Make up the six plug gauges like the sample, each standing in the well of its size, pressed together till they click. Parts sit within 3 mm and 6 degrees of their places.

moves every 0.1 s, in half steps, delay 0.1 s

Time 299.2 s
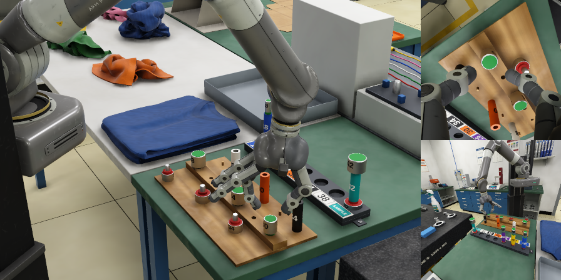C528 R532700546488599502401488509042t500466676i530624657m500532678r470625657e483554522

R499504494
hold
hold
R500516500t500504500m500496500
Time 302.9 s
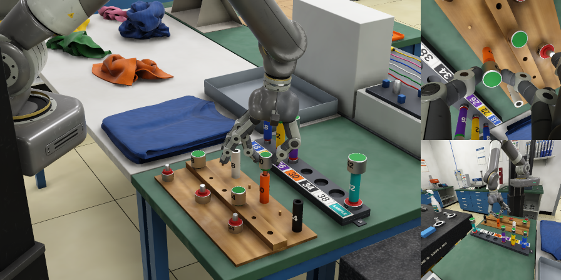C528 R531691583490599501401490511022t500477675i530595676m500523677r470597676e483551541

R500534500
R498532499
R498534499
hold
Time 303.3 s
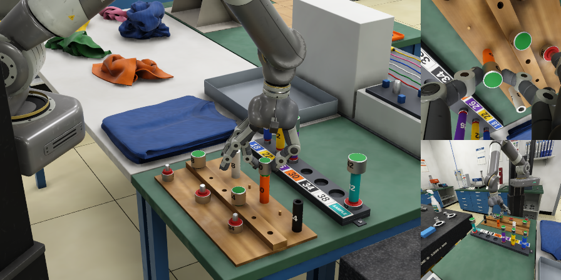C528 R531695583490599501401490511022t500478674i530595676m500524676r470597676e485554542

hold
hold
R496506499
R496480499
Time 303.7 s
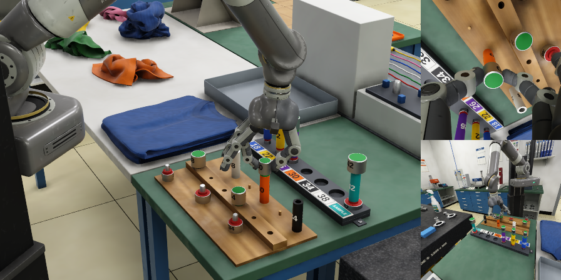C528 R532695583490599501401490511022t500479673i530595676m500524676r470597676e485554542

R498446499
R494414501500500500500
R476418510
R455440523
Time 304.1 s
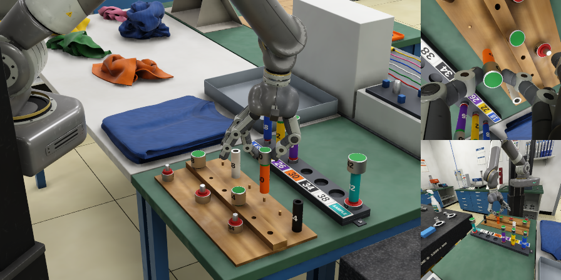C528 R531684583490599501401490510022t500478674i530595676m500524676r470597676e480548540

R434460532
R416474537
R408486539
R410494540
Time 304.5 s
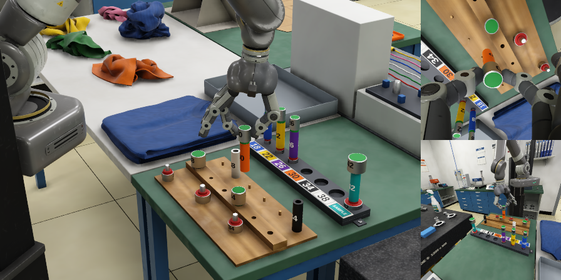C528 R517675589490599501401490511022t500478674i530595676m500524676r470597676e470538543

R408500542
R410502540
R408504542
R410504540
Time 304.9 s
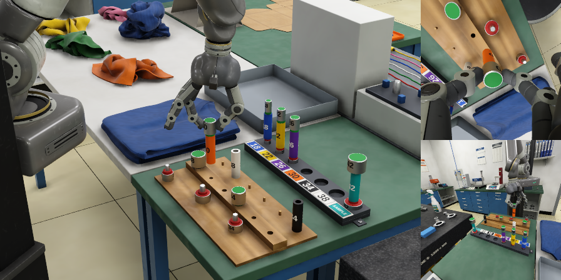C528 R497675598490599501401490510022t500478674i530595676m500524676r470597676e462532548

R412506539
R416508537
R434508530
R455504520
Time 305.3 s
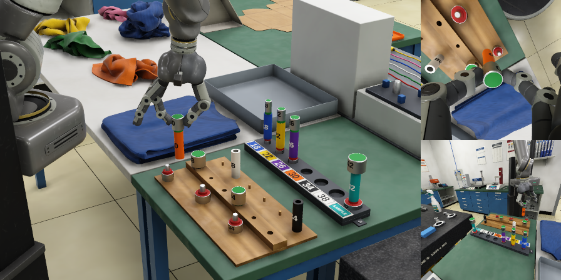C528 R477676607490599501401490511022t500478674i530595676m500524676r470597676e456529554

R476502510
R493500503
hold
hold
